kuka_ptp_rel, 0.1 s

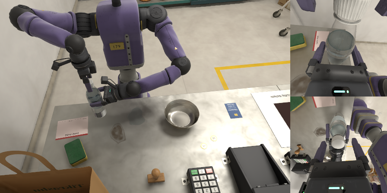R joints 140 45 -125 122 -63 76 146, 299 -135 210, 0 0 -100, -99 -13 0, 68. L joints 65 26 -90 101 124 -19 -66, 301 -137 116, -6 -96 -26, -100 7 0, 68. Torso joints 390. Camera 869 67 766, -64 2 -76, 8 100 -5

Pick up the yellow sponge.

R: PTP_REL {A1 1.03, A2 -0.03, A3 0.94, A4 -1.20, A5 1.57, A6 1.75, A7 -0.86}
L: PTP_REL {A1 -0.88, A2 2.03, A3 1.20, A4 1.01, A5 0.39, A6 -1.34, A7 -0.99}
